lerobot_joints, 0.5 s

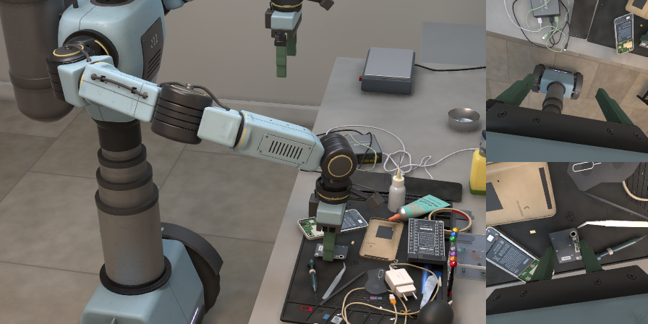R joints 96 34 -122 61 -71 69 22, 567 -325 22, -2 0 -100, 0 -100 0, 43. L joints 111 9 -86 82 -71 99 -104, 421 -18 285, 0 0 -100, 0 -100 0, 110. Torso joints 172. Camera 711 -1613 975, -21 84 -50, 97 23 -2
{"right_j1.pos": 95.8, "right_j2.pos": 34.5, "right_j3.pos": -121.6, "right_j4.pos": 61.1, "right_j5.pos": -70.9, "right_j6.pos": 68.9, "right_j7.pos": 21.7, "right_grip.pos": 39, "left_j1.pos": 110.6, "left_j2.pos": 8.6, "left_j3.pos": -86.2, "left_j4.pos": 82.0, "left_j5.pos": -70.6, "left_j6.pos": 99.3, "left_j7.pos": -104.4, "left_grip.pos": 100, "t1.pos": 171.6}

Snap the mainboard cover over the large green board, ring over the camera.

{"right_j1.pos": 97.5, "right_j2.pos": 35.2, "right_j3.pos": -122.1, "right_j4.pos": 64.4, "right_j5.pos": -71.3, "right_j6.pos": 68.7, "right_j7.pos": 28.5, "right_grip.pos": 38, "left_j1.pos": 110.6, "left_j2.pos": 8.7, "left_j3.pos": -86.2, "left_j4.pos": 82.1, "left_j5.pos": -70.6, "left_j6.pos": 99.3, "left_j7.pos": -104.3, "left_grip.pos": 100, "t1.pos": 171.6}
